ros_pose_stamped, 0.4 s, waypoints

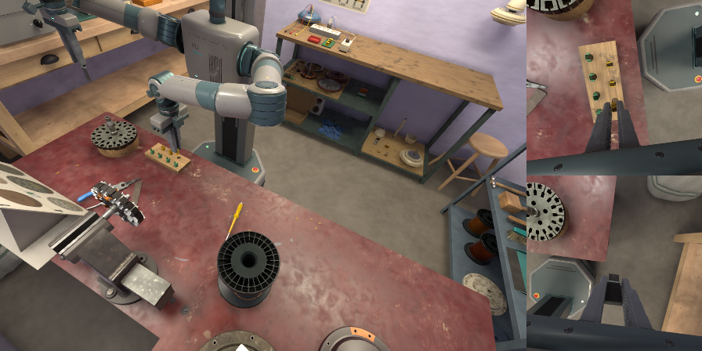R 416 -409 229, 0 -1 -100, 0 -100 1, 25. L 469 92 74, 0 0 -100, -100 2 0, 11. Base. Camera 961 637 747, -62 -22 -75, -46 88 13
right_pose: {position: {x: 0.4156, y: -0.4090, z: 0.2291}, orientation: {x: 1.000, y: 0.002, z: -0.001, w: 0.003}}
right_gripper: {position: 0.0252}
left_pose: {position: {x: 0.4695, y: 0.0923, z: 0.0737}, orientation: {x: -0.701, y: 0.714, z: -0.002, w: 0.001}}
left_gripper: {position: 0.0106}
base: {forward: 0.0000, left: 0.0000, turn_left: 0.000}

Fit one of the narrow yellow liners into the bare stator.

right_pose: {position: {x: 0.4153, y: -0.4094, z: 0.2291}, orientation: {x: 1.000, y: 0.010, z: 0.000, w: 0.003}}
right_gripper: {position: 0.0158}
left_pose: {position: {x: 0.4728, y: 0.0238, z: 0.1120}, orientation: {x: -0.698, y: 0.716, z: -0.001, w: 0.001}}
left_gripper: {position: 0.0082}
base: {forward: 0.0000, left: 0.0001, turn_left: 0.000}
